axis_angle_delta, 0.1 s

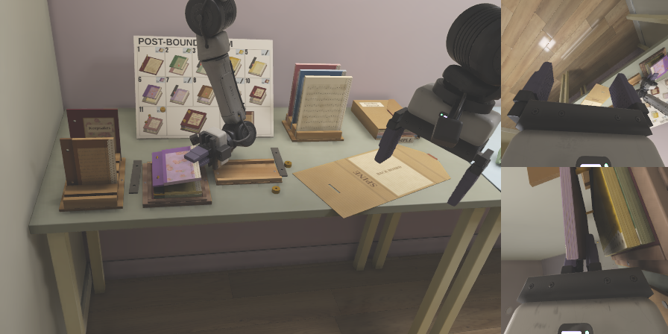R 195 -340 68, 96 -26 -10, -8 10 -99, 9. L 473 183 389, 9 -14 -99, -24 -96 12, 94. Base. Camera 1021 177 693, -77 -33 -54, -45 89 9

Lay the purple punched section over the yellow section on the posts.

right position: 0.0 0.0 -0.4; rotation: 0.77 0.42 0.48 1.0; gripper: 0.6
